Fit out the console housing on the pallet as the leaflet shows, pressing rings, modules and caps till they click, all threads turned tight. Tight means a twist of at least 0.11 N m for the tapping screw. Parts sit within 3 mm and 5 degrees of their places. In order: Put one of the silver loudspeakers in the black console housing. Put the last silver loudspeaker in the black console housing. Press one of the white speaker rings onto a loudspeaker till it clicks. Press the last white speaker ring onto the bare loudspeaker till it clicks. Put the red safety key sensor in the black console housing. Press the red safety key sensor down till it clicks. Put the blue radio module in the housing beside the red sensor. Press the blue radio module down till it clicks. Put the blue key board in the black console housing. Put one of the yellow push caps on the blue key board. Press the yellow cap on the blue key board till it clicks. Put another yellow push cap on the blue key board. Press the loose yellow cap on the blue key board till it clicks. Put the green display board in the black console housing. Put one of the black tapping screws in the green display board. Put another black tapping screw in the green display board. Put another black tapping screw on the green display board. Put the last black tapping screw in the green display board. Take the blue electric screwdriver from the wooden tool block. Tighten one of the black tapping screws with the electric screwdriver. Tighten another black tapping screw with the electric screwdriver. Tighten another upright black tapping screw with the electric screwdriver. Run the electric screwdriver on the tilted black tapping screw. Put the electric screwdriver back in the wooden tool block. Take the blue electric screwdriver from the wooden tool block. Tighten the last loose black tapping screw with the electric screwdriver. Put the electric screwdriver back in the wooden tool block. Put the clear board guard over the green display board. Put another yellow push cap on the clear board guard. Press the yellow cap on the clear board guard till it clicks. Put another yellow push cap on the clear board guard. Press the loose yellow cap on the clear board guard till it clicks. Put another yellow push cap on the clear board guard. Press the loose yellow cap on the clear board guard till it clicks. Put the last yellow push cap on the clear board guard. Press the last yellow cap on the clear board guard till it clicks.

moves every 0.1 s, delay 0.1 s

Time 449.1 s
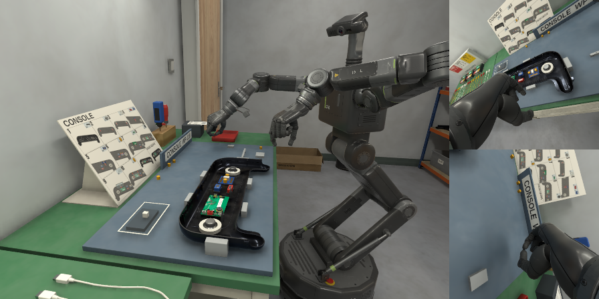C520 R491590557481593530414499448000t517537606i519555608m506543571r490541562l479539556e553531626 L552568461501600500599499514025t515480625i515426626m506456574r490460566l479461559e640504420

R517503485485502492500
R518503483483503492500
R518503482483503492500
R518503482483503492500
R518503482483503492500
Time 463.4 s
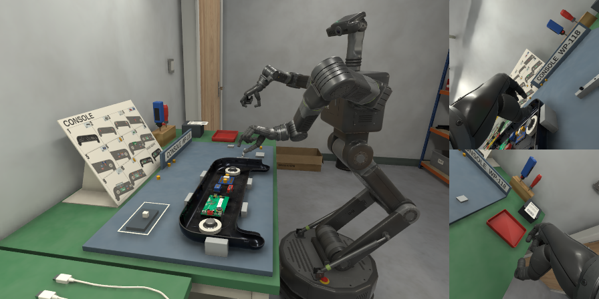C520 R542568629500600500400500500024t516520606i517575607m506543574r490540566l478539559e619533687 L520585501430570482572566477010t515470624i515436625m507457575r490460566l479461560e578515445

B500500449
B501500463
L500499499 B501500480
hold
hold
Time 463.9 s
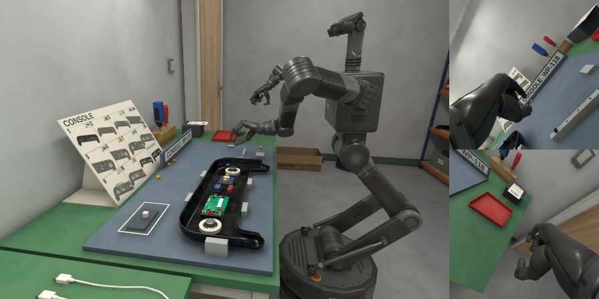C520 R556568646500600500401500517024t516520606i517575607m506543574r490540566l478539559e642533690 L513585523428569494567566465010t515470624i515436625m507457575r490460566l479461560e561515458

hold
hold
hold
hold
L502500499501499496500t500499500m500500499
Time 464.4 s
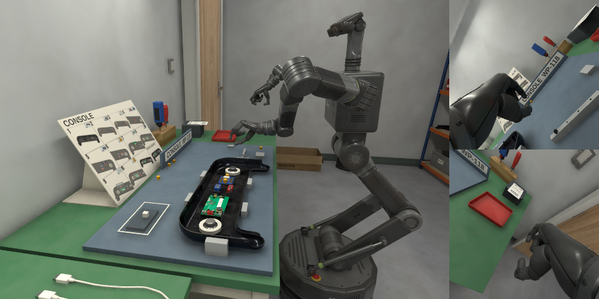C520 R556568645500600500401500517024t516520606i517575607m506543574r490540566l478539559e641533690 L513585523428569494567566465010t515470624i515436625m507457575r490460566l479461560e561515458

L504501499502499492500r500500499l500500499
L506500499503498487500r499500500
L507500499503497483500t500499500i500501500r500500499
L507500499503496481500m500500499
L507501499503496481500l501500499
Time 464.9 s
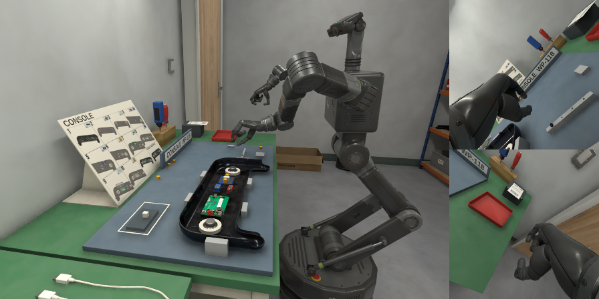C520 R556568645500600500401500517024t516520606i517575607m506543574r490540566l478539559e641533690 L516586523444582494580553470008t515469624i515436625m507456574r490460565l478461559e564511456

L507501499503496481500m500500501r500500501l501500501
L507501500503497481500t500499500m499500500r500499500l501500500
L507501500504497481500
L506502499504496481500m499500500r499500500
L506504499504496481500t500499500i500501500m501500500
